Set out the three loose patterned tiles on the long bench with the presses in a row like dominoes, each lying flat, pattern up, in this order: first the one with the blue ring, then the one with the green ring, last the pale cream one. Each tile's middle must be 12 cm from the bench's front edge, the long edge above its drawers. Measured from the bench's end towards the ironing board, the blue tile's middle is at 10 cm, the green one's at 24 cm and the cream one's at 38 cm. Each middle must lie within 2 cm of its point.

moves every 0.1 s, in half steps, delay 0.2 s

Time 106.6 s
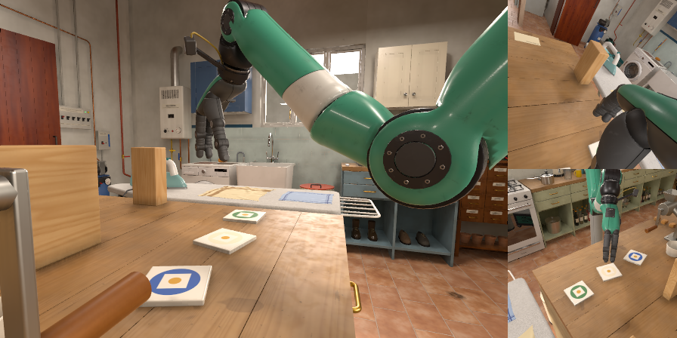C505 R477503399500600500453500588119t521486652i530630654m506630655

hold
Ri499500500m500498500
Ri497500500m500476498
Ri494500500m501446482
Ri493500499m502434454
Rm502452449
Rm502480464
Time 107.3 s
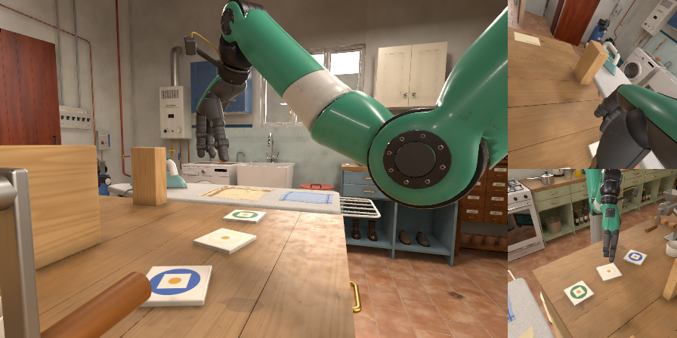C505 R477503399500600500453500588102t521486652i525629653m506588644

Rm501495485
Rm500498492
Ri499500500m500499494
R498506488500502500500t500501500
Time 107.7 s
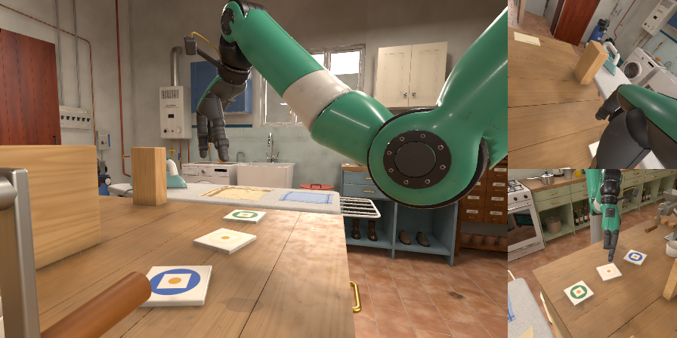C505 R477503399500600500453500588083t521486652i522626654m508555599

R497514472500506500500t500505501i500496501m500500497
R496524452500510500500t500502501i500501500m500500499
R493534436500514500500t500502501
R491540426502516500500
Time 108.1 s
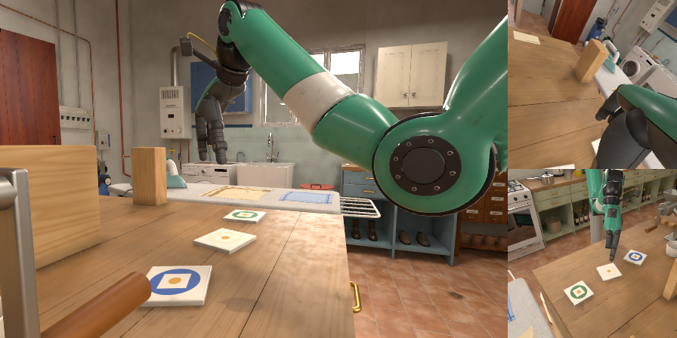C505 R476505395500600500456500590079t521489653i521623655m508554592

R492544420502516500500
R492544418500516500500
R492544418500518498500
R492546418500518498500
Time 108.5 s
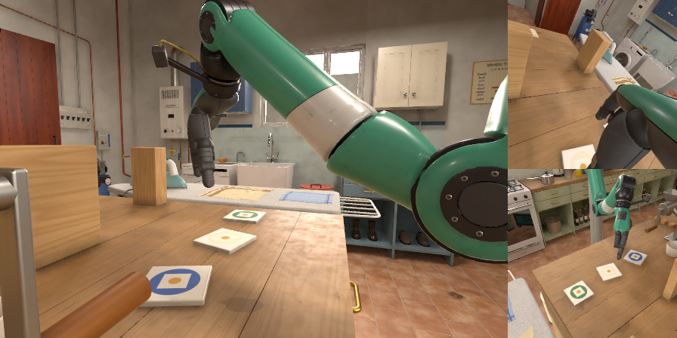C505 R475513380499600501466499594079t521490653i521626654m508554592

R492548418500516500500
R493550422500516500500
R491552422500518500500
R492552430498516500500
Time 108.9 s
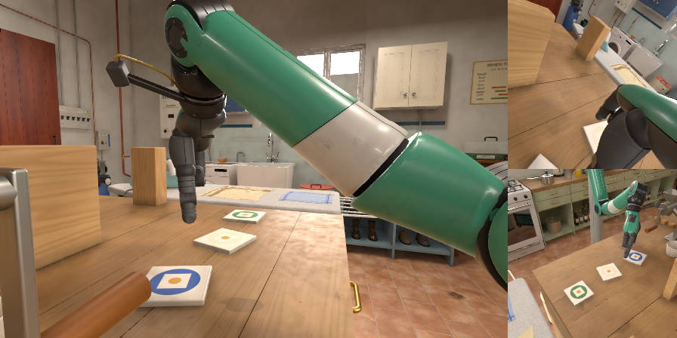C505 R473523362500600502479498598079t521490653i521626654m508554592

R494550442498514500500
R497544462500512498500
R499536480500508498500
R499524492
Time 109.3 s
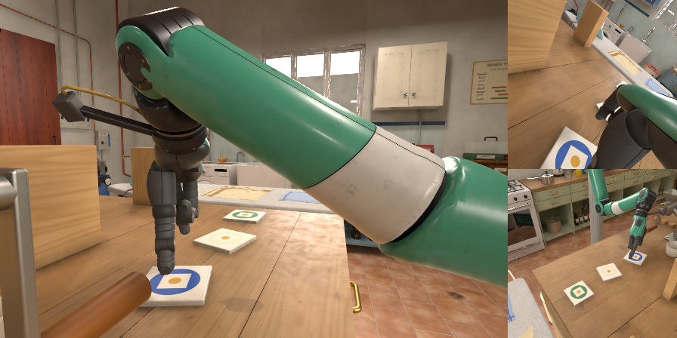C505 R471536345500600502492498600079t521490653i521626654m508554592

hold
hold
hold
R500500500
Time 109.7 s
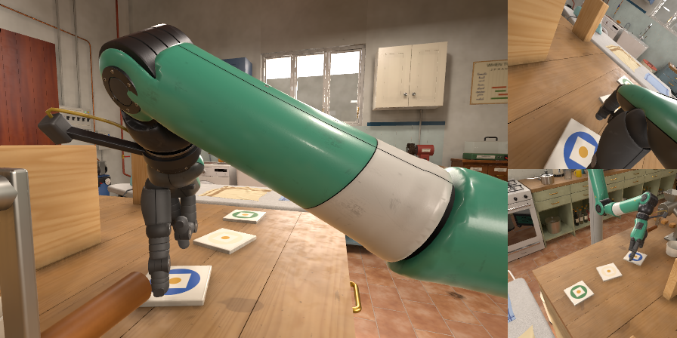C505 R471540344500600502495498600079t521490653i521626654m508554592

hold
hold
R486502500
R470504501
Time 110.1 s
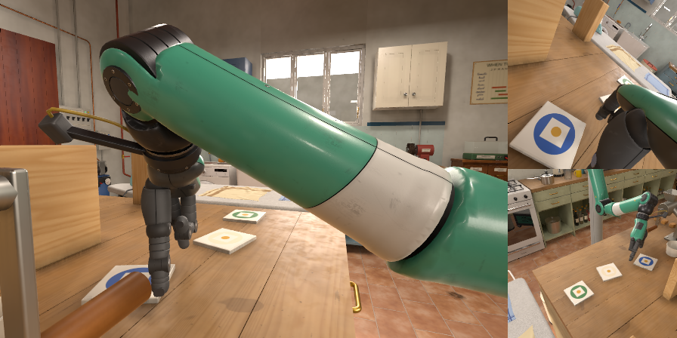C505 R471540344500600502495498600079t521490653i521626654m508554592

R454506502500498500500
R443508502
R447512501500498502500
R460514501
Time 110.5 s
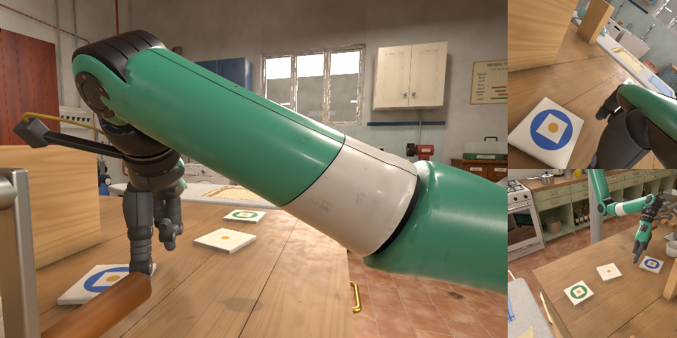C505 R463541344501600502494498600079t521490653i521626654m508554592

R476518500
R490520500
R500520500
R502516500
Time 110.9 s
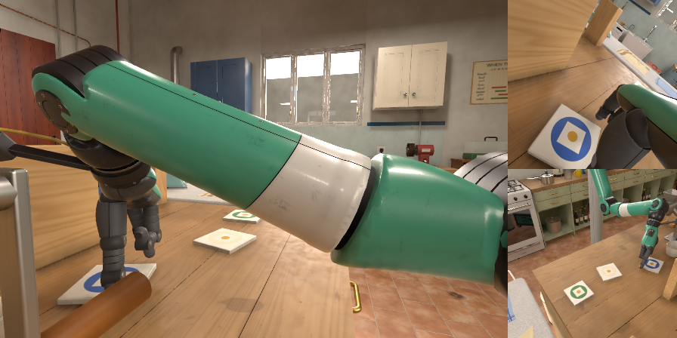C505 R456544344500600502494498600079t521490653i521626654m508554592

R500508500
hold
hold
hold
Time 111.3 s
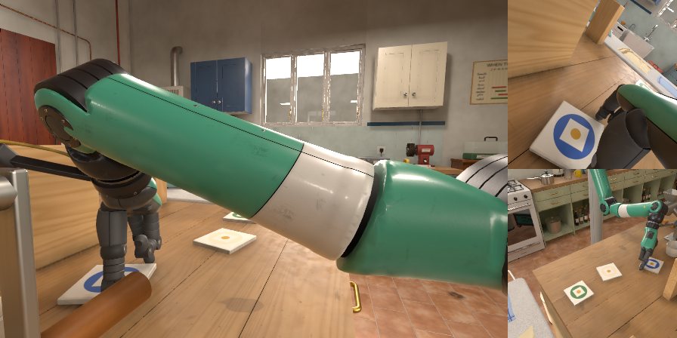C505 R456547344500600502494498600079t521490653i521626654m508554592

R500496500
R500486500
R500478500
R494474499
R478476500
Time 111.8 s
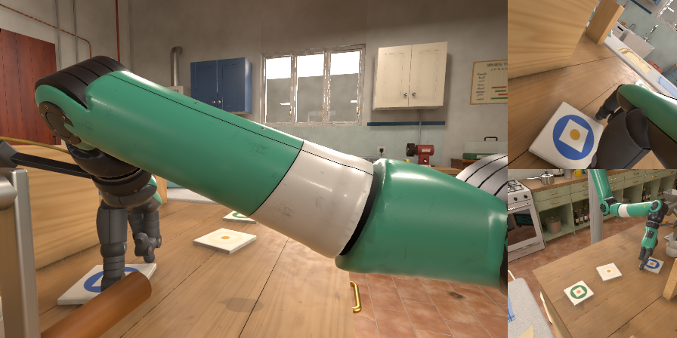C505 R456547344500600501493499600079t521490653i521626654m508554592

R464484502
R464494502
R474502500
R486504500
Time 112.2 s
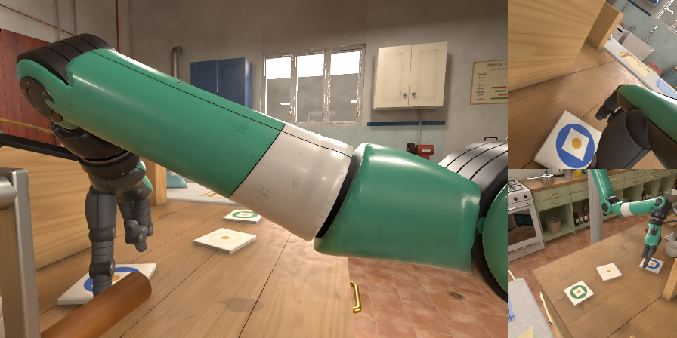C505 R451541344500600502493498600079t521490653i521626654m508554592

hold
hold
hold
R500514500
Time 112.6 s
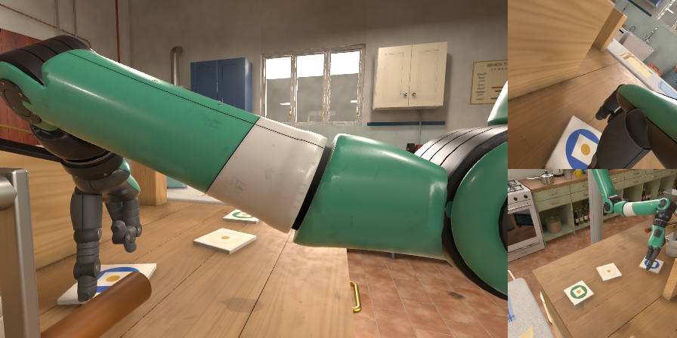C505 R448542345500600502493498600079t521490653i521626654m508554592

R500528500
R500528502
R500520502
R500510500
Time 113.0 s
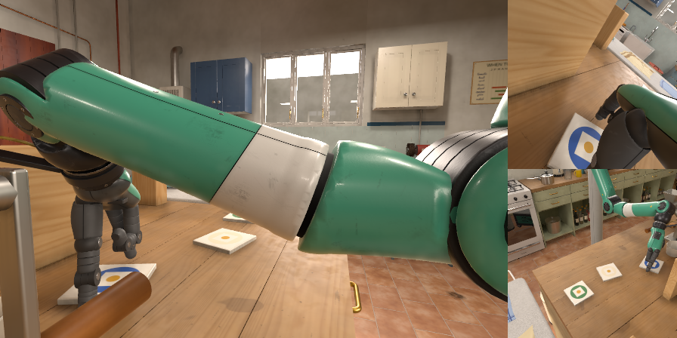C505 R447545345500600502494498600079t521490653i521626654m508554592

hold
hold
Rt500505500i500493500
hold
Ri500494500
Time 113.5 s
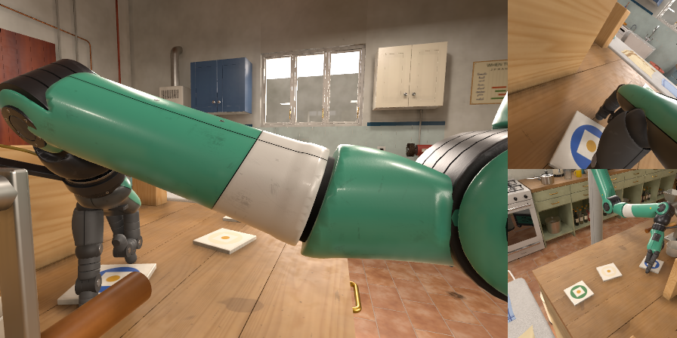C505 R447547345500600501493499600080t521490653i521626654m508554592

Ri500494500
Ri500493501
Rt501501500i500493500
Rt501500500i500497500
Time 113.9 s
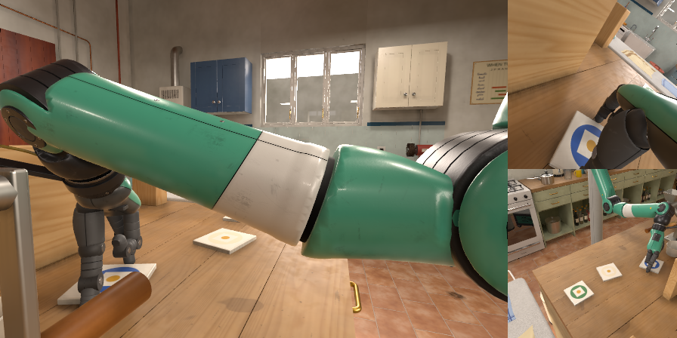C505 R447547345500600501494498600073t521492653i521618654m508554592

Rt501504502i501494501m500500498
Rt501508502i501491501m500500496
Ri501490501
R506504499500498500500t500509502i500490501m500500496
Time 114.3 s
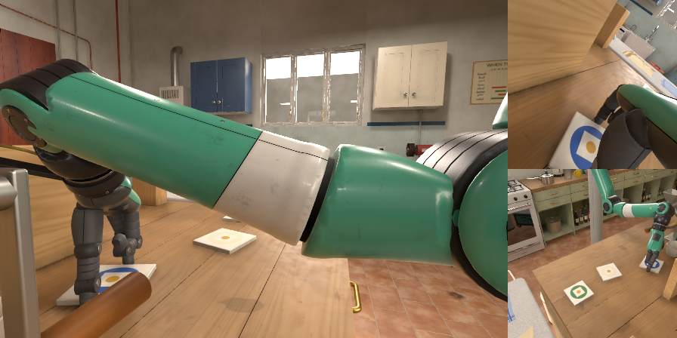C505 R447547345499600502494498600071t521492653i521614654m508554592

R516504497500496500500m500500496
R532506497500494498500t499509501m501500496
R547506500500490498500m501500496
R567506503500486500500
